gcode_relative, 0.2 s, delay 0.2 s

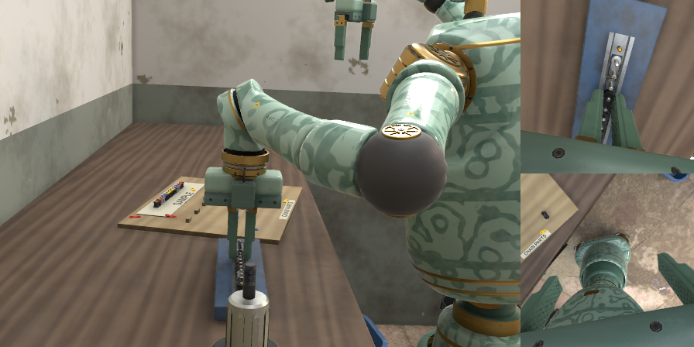R 394 -118 1172, 0 0 -100, 0 -100 0, 110. L 267 441 890, 1 1 -100, -79 -61 -1, 11. Camera -229 1091 1205, 57 -79 -23, -81 -59 5

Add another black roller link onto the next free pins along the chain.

T2 G91 G1 X-0.8 Y-0.2 Z-0.5 A0.0 B0.0 C0.0 S26.1
